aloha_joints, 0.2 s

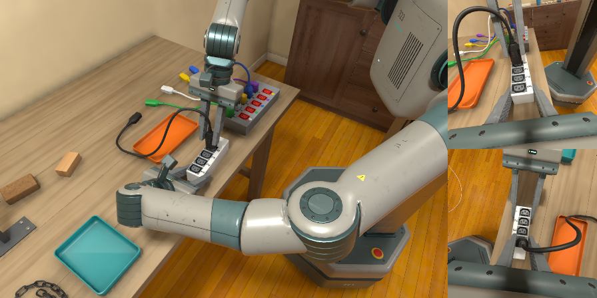R joints 96 6 -99 89 91 -67 20, 617 132 93, 12 24 -96, 89 -46 0, 29. L joints 76 37 -92 55 141 -88 73, 648 206 27, -38 -73 -57, -89 46 0, 50. Torso joints 615. Camera 582 680 661, -1 -67 -75, -100 -1 2
[1.335, 0.638, -1.605, 0.959, 2.461, -1.543, 1.279, 0.39, 1.670, 0.113, -1.722, 1.545, 1.580, -1.177, 0.352, 0.23, 0.615]

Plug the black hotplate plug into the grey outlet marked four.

[1.332, 0.635, -1.609, 0.956, 2.456, -1.543, 1.279, 0.31, 1.662, 0.114, -1.727, 1.548, 1.571, -1.171, 0.356, 0.00, 0.615]
